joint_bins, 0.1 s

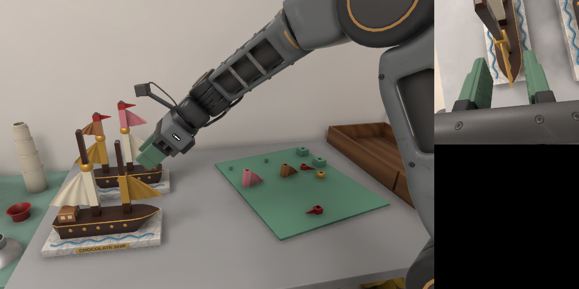R joints -30 21 103 61 44 82, 455 359 969, 5 73 -68, 100 -7 0, 38. Torso joints 412. Base. Camera -105 317 1240, 89 -17 -41, -19 -98 0

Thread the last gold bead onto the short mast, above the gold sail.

138 123 134 127 130 124 105 128 128 128 128
